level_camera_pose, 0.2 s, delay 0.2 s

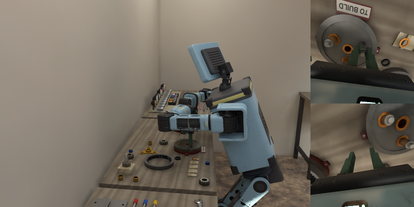R 202 749 2035, 1 100 0, -28 0 -96, 40. L 225 758 1870, 2 100 0, -17 1 -99, 19. Base. Camera 831, 0 26 97, 100 1 0
R550687759501600500472500404040 L556689717502600500483501401019 B500500500

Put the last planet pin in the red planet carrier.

L556692717502600500483500401000
